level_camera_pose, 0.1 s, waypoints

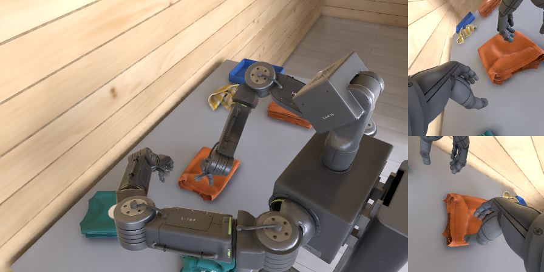R -28 869 701, 0 100 0, -35 0 94, 46, tips 13 10 105, 18 68 105, 3 69 105, -10 69 102, -23 70 92. L -185 861 717, 0 100 0, -35 0 -94, 46, tips 13 -10 105, 18 -69 105, 3 -68 105, -10 -69 103, -23 -70 92. Base. Camera 981, -3 68 73, 100 5 0
R493717425500600500465500594046t500500500i500500500m500500500r500500500l500500500 L454715429500600500465500406046t500500500i500500500m500500500r500500500l500500500 B500500500

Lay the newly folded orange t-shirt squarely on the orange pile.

R494718424500600500474500597046 L457716432500600500457500410046 B500501500
